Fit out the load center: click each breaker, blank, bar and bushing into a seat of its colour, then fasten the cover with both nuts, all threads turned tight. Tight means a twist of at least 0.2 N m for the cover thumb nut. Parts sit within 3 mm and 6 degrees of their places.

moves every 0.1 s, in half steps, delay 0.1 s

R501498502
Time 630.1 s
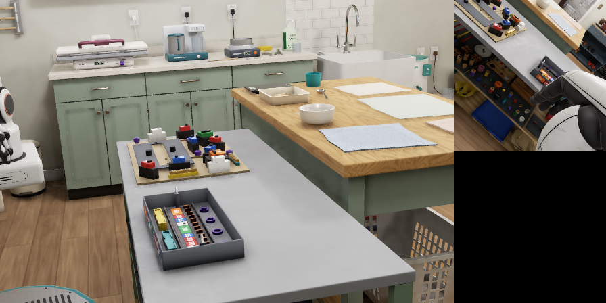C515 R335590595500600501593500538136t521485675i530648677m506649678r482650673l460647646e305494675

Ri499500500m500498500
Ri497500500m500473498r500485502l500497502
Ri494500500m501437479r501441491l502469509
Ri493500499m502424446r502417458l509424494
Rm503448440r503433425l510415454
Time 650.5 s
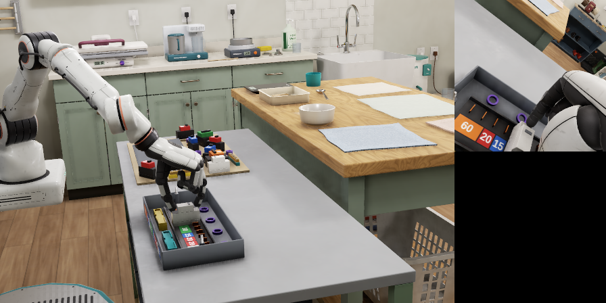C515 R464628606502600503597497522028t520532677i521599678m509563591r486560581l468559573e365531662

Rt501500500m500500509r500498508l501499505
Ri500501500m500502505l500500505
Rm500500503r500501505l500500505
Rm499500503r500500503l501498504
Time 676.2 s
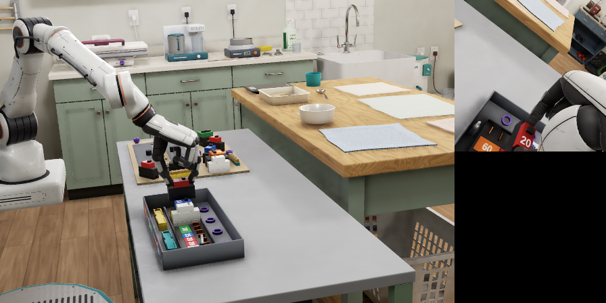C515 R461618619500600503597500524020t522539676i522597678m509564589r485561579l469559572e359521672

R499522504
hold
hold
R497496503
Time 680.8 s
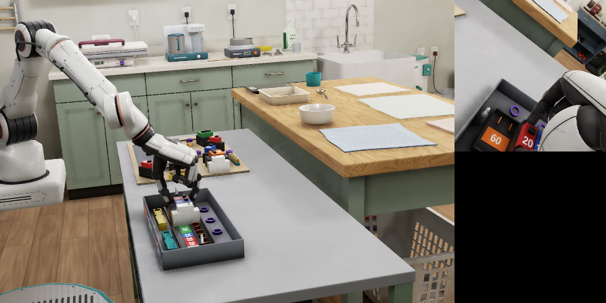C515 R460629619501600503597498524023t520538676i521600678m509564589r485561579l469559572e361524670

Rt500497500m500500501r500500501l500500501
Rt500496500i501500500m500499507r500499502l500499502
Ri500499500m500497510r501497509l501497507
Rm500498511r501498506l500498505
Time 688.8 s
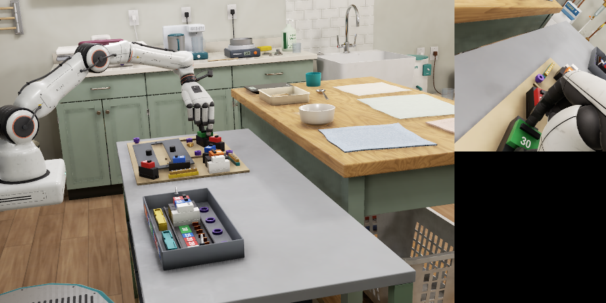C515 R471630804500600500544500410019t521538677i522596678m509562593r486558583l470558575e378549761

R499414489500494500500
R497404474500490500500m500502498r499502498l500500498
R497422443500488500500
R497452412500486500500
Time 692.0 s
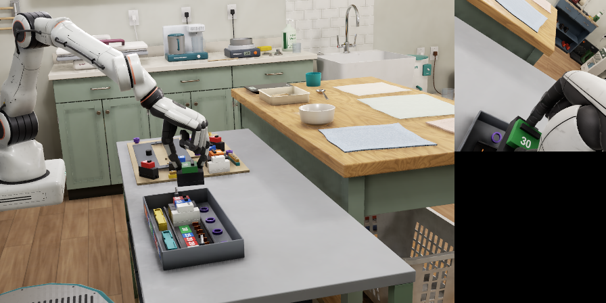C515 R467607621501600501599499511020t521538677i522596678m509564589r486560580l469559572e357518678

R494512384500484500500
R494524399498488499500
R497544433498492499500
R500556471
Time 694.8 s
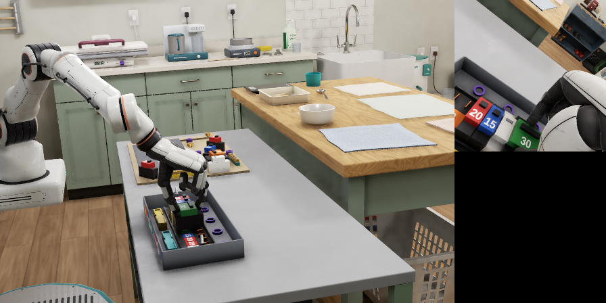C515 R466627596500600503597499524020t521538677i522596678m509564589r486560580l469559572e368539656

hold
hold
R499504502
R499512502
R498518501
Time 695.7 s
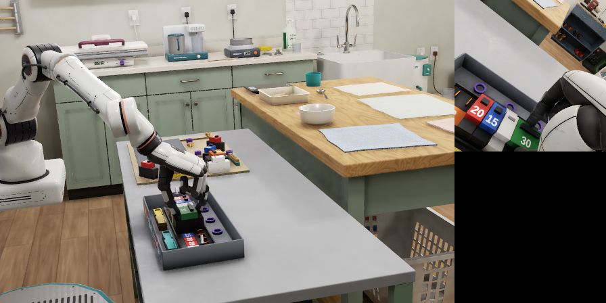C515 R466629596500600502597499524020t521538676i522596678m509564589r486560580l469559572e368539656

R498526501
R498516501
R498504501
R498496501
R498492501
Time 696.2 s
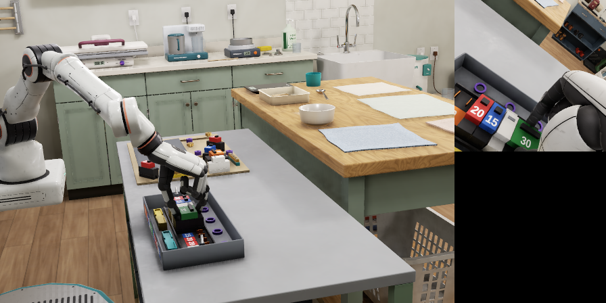C515 R466629596500600502597500524020t521538676i522596678m509564589r486560580l469559572e369540656

R498490501
hold
hold
R498494501
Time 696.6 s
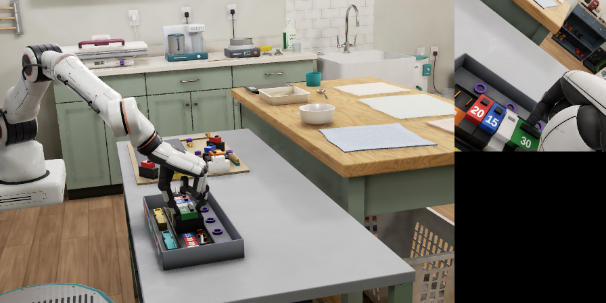C515 R466629596500600502597499524020t521538676i522596678m509564589r486560580l469559572e368539656

R498496501t501512498i501489498
Rt500504499i500496499
Rt500499500i500501500
R499498502t500499500
Rt500498500i500501500
Rt500498500i500502500
Rt500498500i500503500
Rt500498500i500501500m500500501r500500501l500500501
Rt500497500m500499507r500497504l500499502
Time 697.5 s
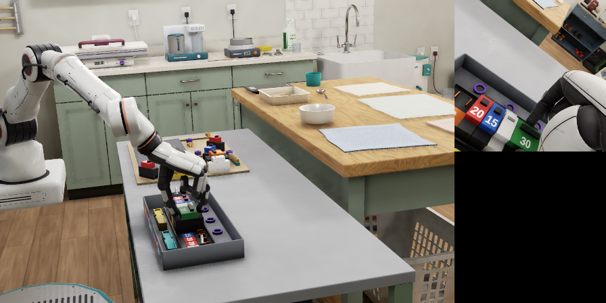C515 R466629596501600502597499524026t521535677i521600678m509564589r486560580l469559572e368539656

Rt500498500m500497510r500498509l501497508
R498498501i500501500m500498511r500499506l501498505
Rm500500503r500500504l502497505
Rm500500503r500500503l501498504
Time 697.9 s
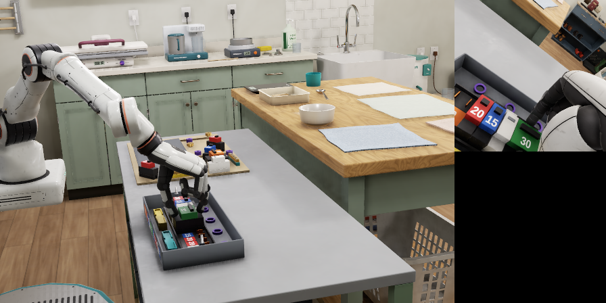C515 R466629596500600502597499524027t521532677i521600678m509561600r486558587l469556579e368539656

Rm500500503
Rm500500503r500500503
R498494501t500498500i500502500m500501503r500500503l500501502
R498474506r500500503
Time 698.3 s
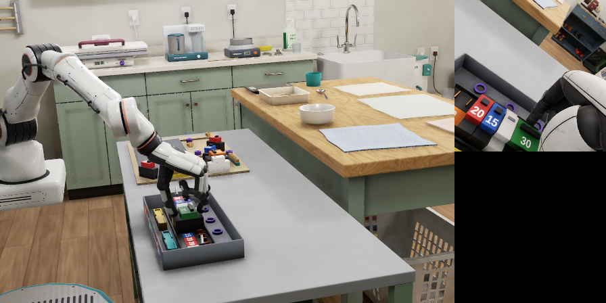C515 R466629596500600502597499524027t521532677i521601678m509561603r486558591l470554582e368539656

R497450510500502500500
R495444526500510500500l501500501
R494452544500522500500
R492470566499536502500
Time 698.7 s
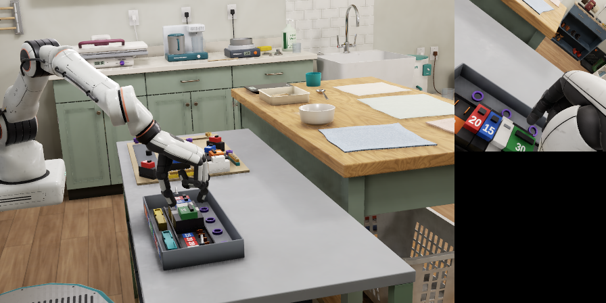C515 R466621599501600503598499521031t521531677i522603678m509562605r486558593l470555584e366535659

R489484578498546501500
R489494578498550499500
R489496572498548499500
R491498562500542500500
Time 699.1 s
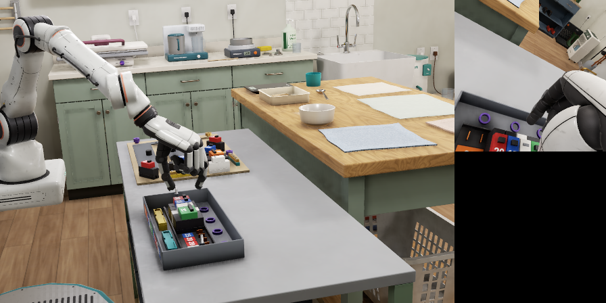C515 R464617614501600502599499489031t521531677i522603678m509562605r486558594l470555585e358519676

R494498552499536502500
R494498544499532502500
R495498542498532501500
R495498540498530501500
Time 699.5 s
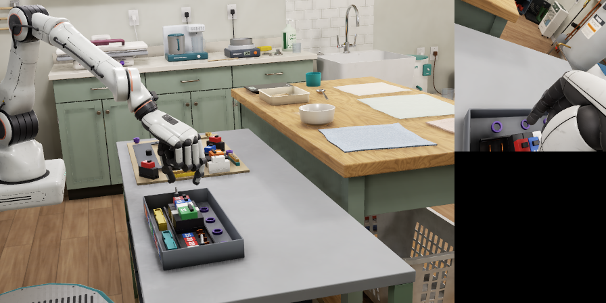C515 R463617625502600502592499460031t521531677i522603678m509562605r486558594l470555585e352513687

R496498536499528502500
R494498536499528502500
R494498536499530502500
R496498538499532502500
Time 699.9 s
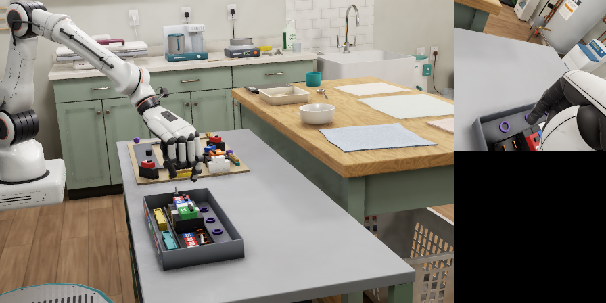C515 R462617633502600501580499440031t521531677i522603678m509562605r486558594l470555585e349510693

R495500540499534502500
R495500542499536502500
R495500550499544502500
R493500556499552502500
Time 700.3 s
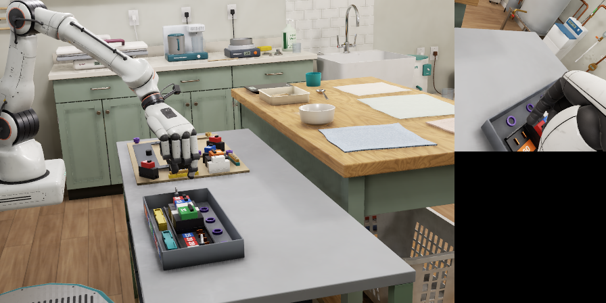C515 R461617642502600501562499422031t521531677i522603678m509562605r486558594l470555585e348509698

R491498562499558504500
R491498562499558504500
R493500562499558504500
R493504562501558504500
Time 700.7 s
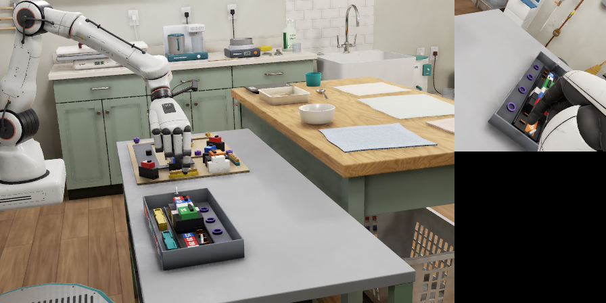C515 R459617654503600499526499403031t521531677i522603678m509562605r486558594l470555585e352510703

R493502564501558502500
R491502564503558503500
R491502564503558505500
R491504564503558505500
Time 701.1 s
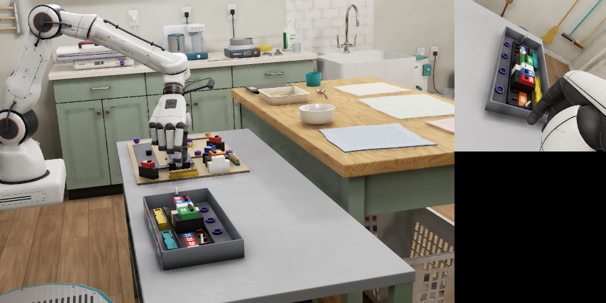C515 R458617667503600498482499402031t521531677i522603678m509562605r486558594l470555585e362514706

R492504568503558503500
R490502566503556503500
R490502568503558503500
R489502570505558504500
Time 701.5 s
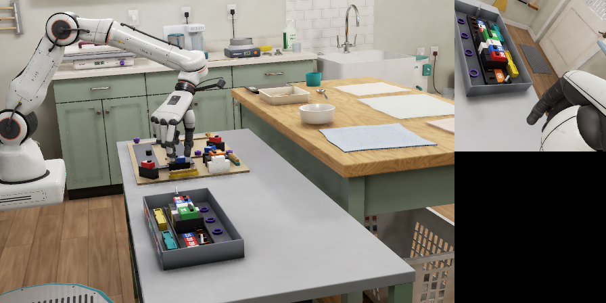C515 R456617681501600497442499418031t521531677i522603678m509562605r486558594l470555585e373521710

R490502574506558502500
R490502576504558501500
R489504580504558501500
R490502584506556502500
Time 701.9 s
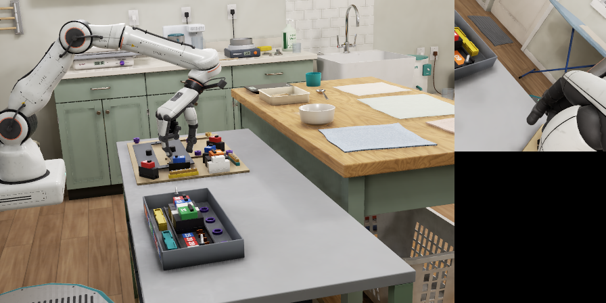C515 R454617696500600497413499450031t521531677i522603678m509562605r486558594l470555585e381527712

R489502580506550502500
R490506574506544502500
R492512560504530499500
R493518542504518499500
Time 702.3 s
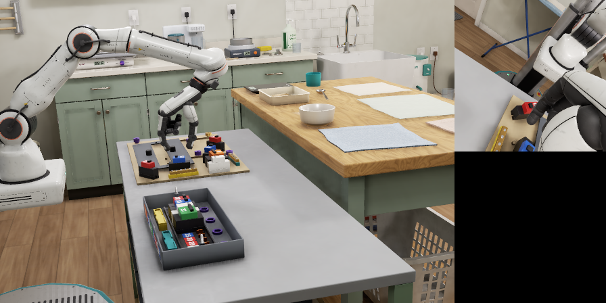C515 R452618711499600498401499483031t521531677i522603678m509562605r486558594l470555585e385531714

R494512521
hold
R499498502
hold
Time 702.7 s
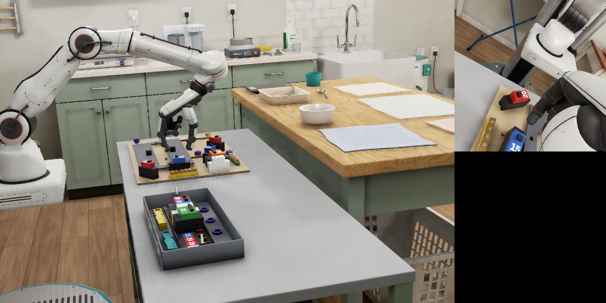C515 R451621719499600499400499494031t521531677i522603678m509562605r486558594l470555585e385532715

R498498499502502501500
R498498499
R498506499
R498520499
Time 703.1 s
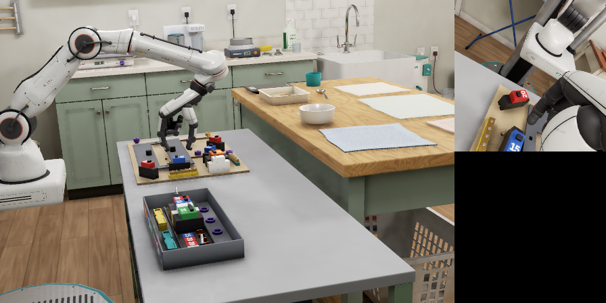C515 R451621719499600500400499495031t521531677i522603678m509562605r486558594l470555585e385532715

R499530498t501501500
R499534498t501505499i500496499r500500499l500501499
R498530499t500502500i500499500r500499500l500501500
R498520499t500502500i500498500
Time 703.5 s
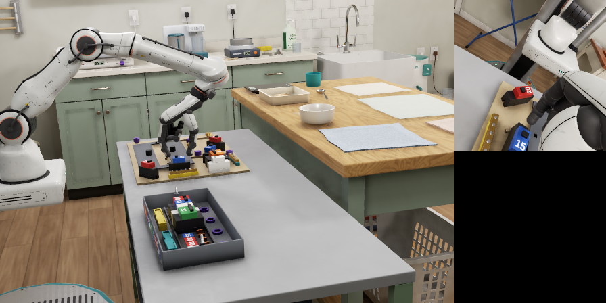C515 R451627719499600500400499495029t521532676i522603678m509562605r486558594l470555584e387533715

R498510499t500506499i500494499m500500498r500500498l500500498
Rt500499500i500501500m500500501r500501500l501500500
Rt500504500i500496500m500500499r500500499l501500500
Rt501509499i501491499m500500496r500501496l500501497
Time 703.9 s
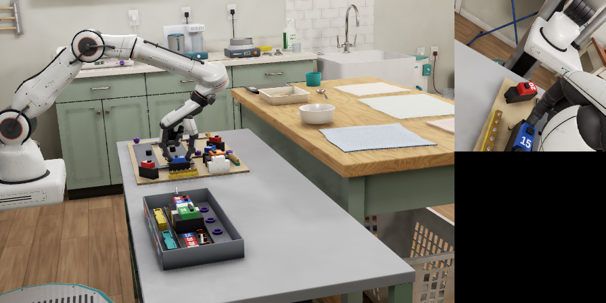C515 R451630719499600500400499495023t522536676i522599677m509562604r486557592l470556583e387534715

Rt501514497i501486497r500500496l501500496
Rm500500495r500500496l501501496
Rt500513497i501487497m500500496r500500496l501501497
Rm500500496r500501496l500501497
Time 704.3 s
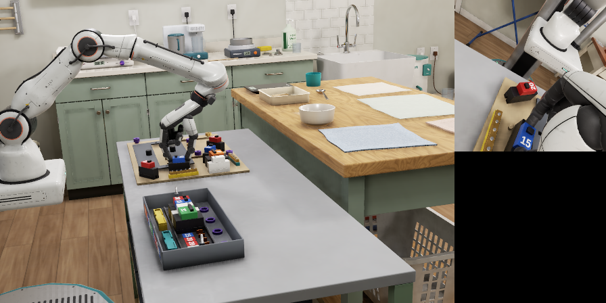C515 R451630719499600500400499495019t522538676i522597677m509562600r486557589l470556580e387534715

Rt501513497m500500496r500501496l500501497
Rm500500496r500501496l500501497
Rm500500496r499501496l500501497
Rm500501496r499501497l500501497
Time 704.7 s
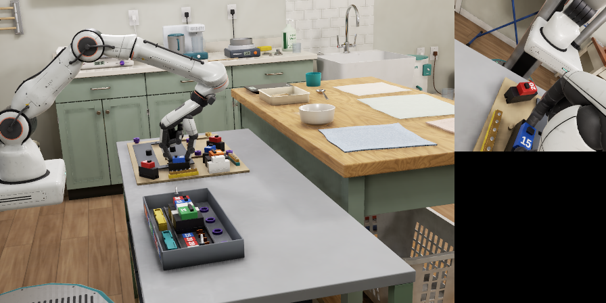C515 R451630719499600500400499495019t521538676i521596677m509562594r486558584l470558576e387534715

R499500498
Rm500502498r500502498
hold
hold
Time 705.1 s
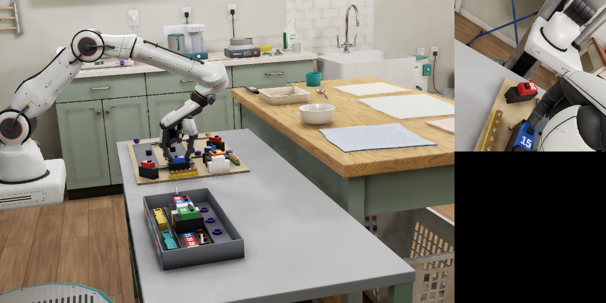C515 R451630719499600500400499495020t521539676i521596677m509564590r486560580l469559573e387534715

R499474496
R500450492500498500500
R502436478500488500500
R503444459500476500500
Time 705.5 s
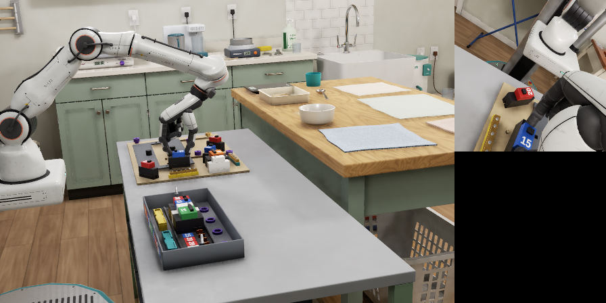C515 R451623717500600500400500493020t521538676i521596677m509564589r486560580l469559573e386532715

R506458433500462500500
R509474413498450499500
R510484409498446501500
R510486411498444501500
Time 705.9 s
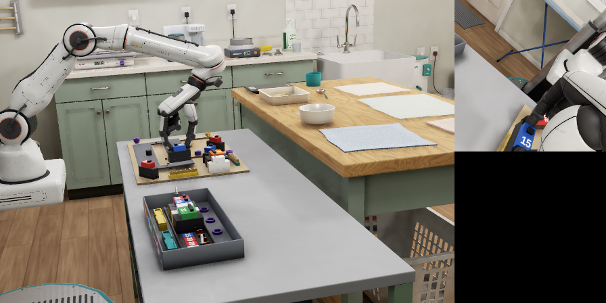C515 R453615702500600501407501463020t521538676i521596677m509564589r486560580l469559573e382529712

R509486413496442499500
R509486415496440499500
R507486421496440499500
R507488421496440499500
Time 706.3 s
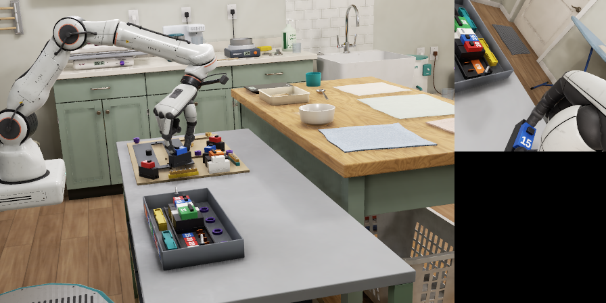C515 R456613684500600501432500427020t521538676i521596677m509564589r486560580l469559573e376524710

R506486423497442497500
R507486427497442497500
R507486427497442497500
R507488429497442497500
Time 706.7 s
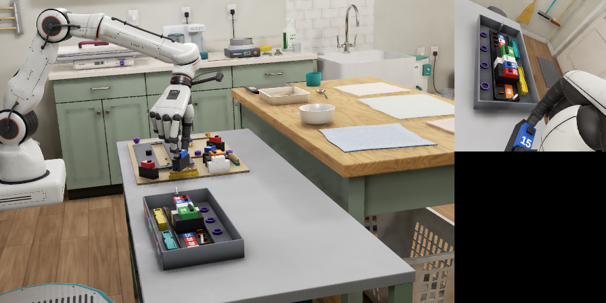C515 R458611668500600501469501405020t521538676i521596677m509564589r486560580l469559573e366517706

R507488429497440497500
R505488429499442498500
R505490429499442498500
R507490427499440496500
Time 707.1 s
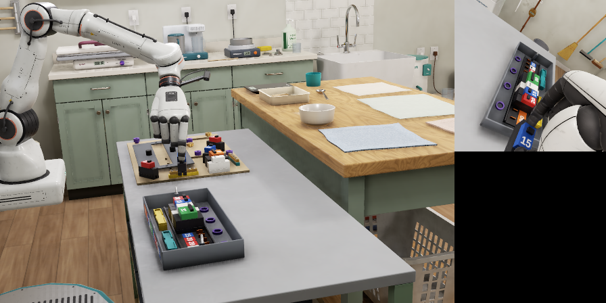C515 R460609653499600501513501401020t521538676i521596677m509564589r486560580l469559573e356512703

R507490429499442496500
R504492431499444496500t500513497
R505494435499448496500
R504496441499454496500
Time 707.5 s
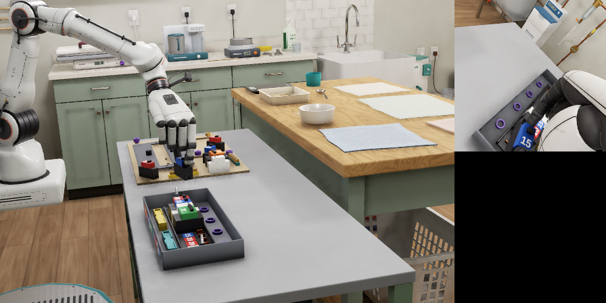C515 R462608638499600502553502415020t521539676i521596677m509564589r486560580l469559573e350510698

R505496445499458496500
R503496449499462496500
R505496452499464496500
R504496454499466496500
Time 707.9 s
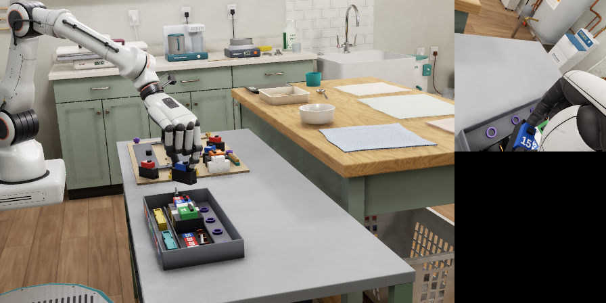C515 R463608627499600501577501436020t521539676i521596677m509564589r486560580l469559573e350511693

R503498451501466496500
R504498447501464496500
R504498447501462496500
R507498444501462496500
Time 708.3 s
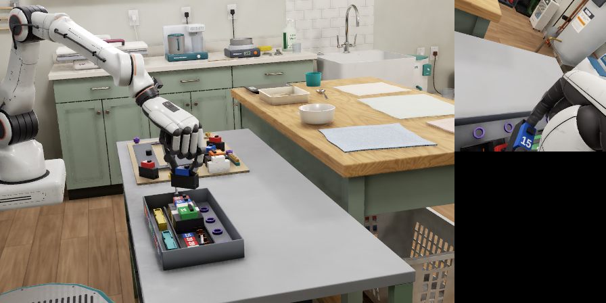C515 R464608616500600502591501459020t521539676i521596677m509564589r486560580l469559573e353514685

R507498438501458496500
R506500431501456498500
R507500429502456499500
R509500430502458499500
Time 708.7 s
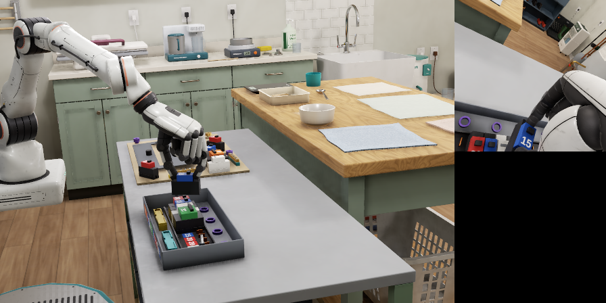C515 R466608602500600501600500490020t521539676i521596677m509564589r486560580l469559573e359522672

R508506434503464497500
R506516439501468498500
R503528449501472498500
R501544467501480498500
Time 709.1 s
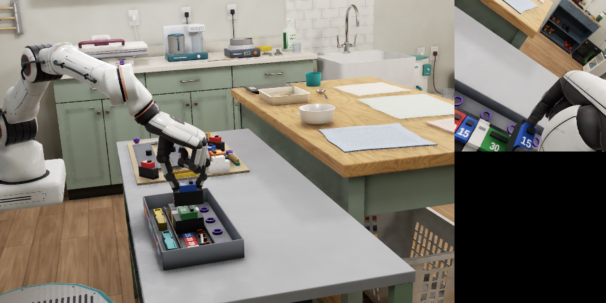C515 R468610588500600502598500518020t521539676i521596677m509564589r486560580l469559573e368539655

R499558481502492499500
R500554494500498500500
R500542500
R499522502
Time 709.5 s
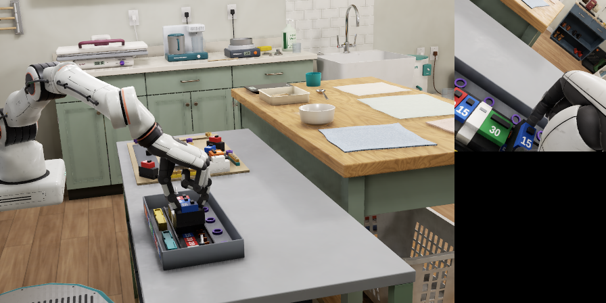C515 R469622584500600503597500525020t521539676i521596677m509564589r486560580l469559573e371551648

R498504501
R498494501501500498500
hold
hold
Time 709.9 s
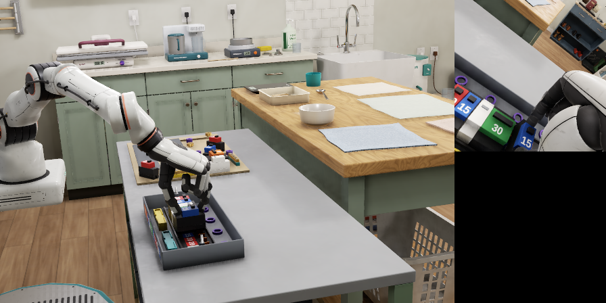C515 R469624584500600503597499524020t521539676i521596677m509564589r486560580l469559573e371551648

hold
hold
hold
R497496503
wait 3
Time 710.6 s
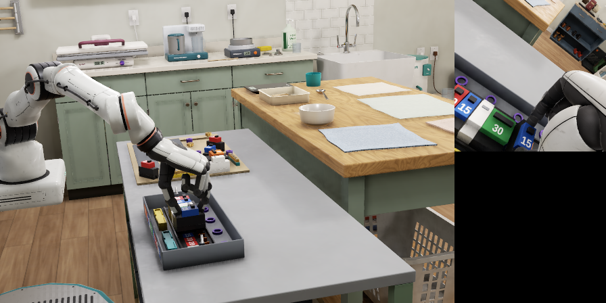C515 R468624585500600503597499524020t521539676i521596677m509564589r486560580l469559573e371551648

R500502508500502500500
R500508516
R498508514
R499504504
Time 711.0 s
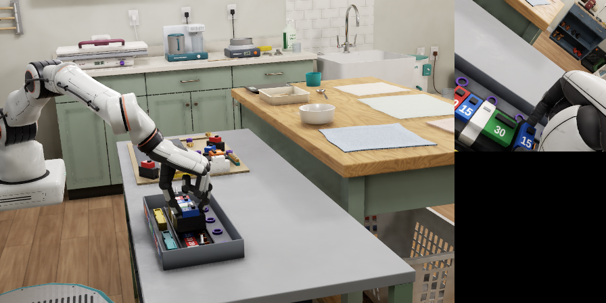C515 R469625586500600503597499524020t521539676i521596677m509564589r486560580l469559573e371549649

R498502501
R498504501
R498504501
R498504501
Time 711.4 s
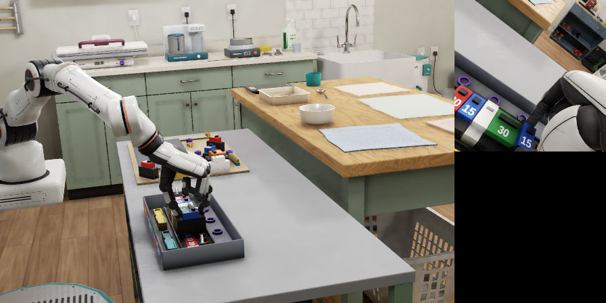C515 R469626587500600503597499524020t521539676i521596677m509564589r486560580l469559573e371549650

R499502502
hold
hold
hold
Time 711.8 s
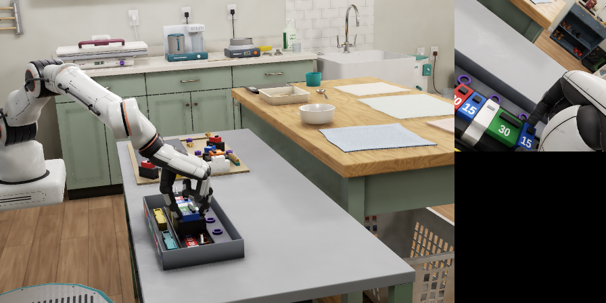C515 R469628587500600503597499524020t521539676i521596677m509564589r486560580l469559573e371549649

R498504501
R498510501
R498518501
R498520501
R498526501
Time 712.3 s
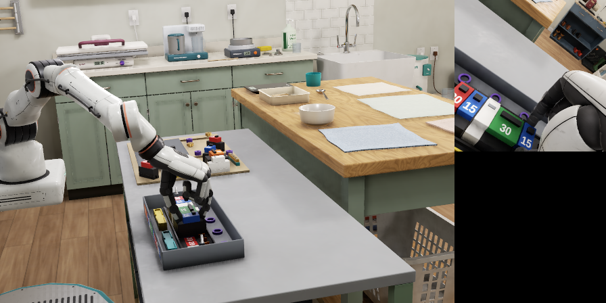C515 R469629587501600503597499523020t521538676i521596677m509564589r486560580l469559573e371549649

R498530501
R498530501
R498528501
R498518501
R498506501
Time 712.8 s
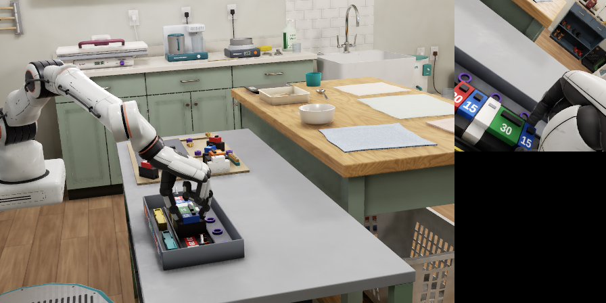C515 R469629587500600503597499523020t521539676i521596677m509564589r486560580l469559573e371550649

R498498501
R498494501
R498492501
hold
